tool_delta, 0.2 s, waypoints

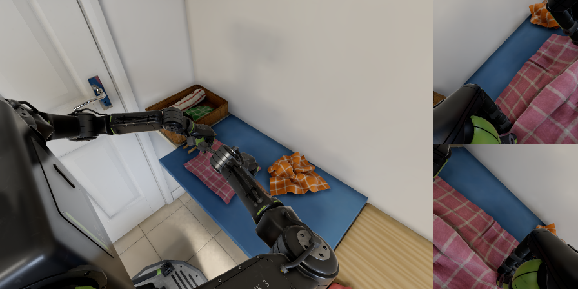R 57 636 456, 0 100 0, 64 1 76, 0, tips 12 39 125, 17 52 126, 3 51 126, -13 47 122, -27 49 109. L -68 638 590, 0 100 1, -87 1 -49, 0, tips 15 -33 123, 17 -47 124, 3 -46 125, -12 -47 122, -28 -49 109. Base. Camera 669, -3 72 69, 100 4 0

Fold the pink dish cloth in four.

R499500484500500500500t505526490i503485494m501493496r500500500l500500500 L499499485500500500500t502480493i502511495m501505497r500500500l500499500 B500500500
